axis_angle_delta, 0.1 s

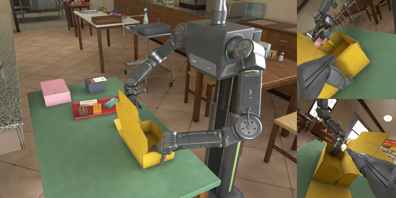R 400 -163 93, 7 46 -88, 42 79 44, 26, tips 48 87 62, 23 122 80, 4 129 85, -14 122 82, -34 103 72. L 423 121 15, 0 -1 -100, 6 100 -1, 5, tips 13 -31 103, 17 -48 105, 3 -50 104, -10 -49 102, -23 -50 91. Base. Camera 902 884 796, -43 -78 -46, -88 48 0

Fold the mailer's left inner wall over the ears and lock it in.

right position: 0.2 -6.1 0.3; rotation: -0.80 -0.21 0.57 9.3; gripper: 2.5; thumb: -0.2 0.1 0.0; index: 0.0 0.0 0.1; middle: 0.0 -0.1 0.0; ring: 0.0 0.0 0.0; little: 0.0 0.0 0.0
left position: -0.1 0.0 -0.3; rotation: -0.07 0.99 0.10 0.3; gripper: 0.0; thumb: 0.1 -1.1 -0.4; index: 0.0 0.6 -0.3; middle: 0.0 0.0 0.0; ring: 0.0 0.1 0.0; little: 0.0 0.0 0.0
base: 0.0 0.0 0.0
